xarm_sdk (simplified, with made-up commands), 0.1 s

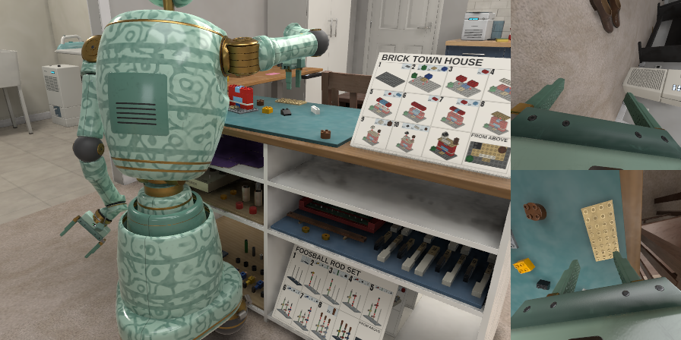R 634 -330 873, -2 0 -100, 91 -42 -2, 61. L 18 392 362, -43 63 -64, -4 70 72, 110. Base. Camera -1089 -561 1148, 91 21 -36, 22 -97 -1
right.set_servo_cartesian([633.8, -329.6, 873.0, -179.1, 0.7, 65.4])
right.set_gripper_position(474)
left.set_servo_cartesian([17.7, 392.2, 361.5, 131.9, -15.8, -159.4])
left.set_gripper_position(850)
base.move(0.0, 0.0, 0.0)

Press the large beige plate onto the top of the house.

right.set_servo_cartesian([647.4, -343.4, 853.1, -179.5, 0.5, 65.9])
left.set_servo_cartesian([17.7, 392.3, 361.5, 131.9, -15.8, -159.4])
base.move(0.1, 0.0, 0.0)
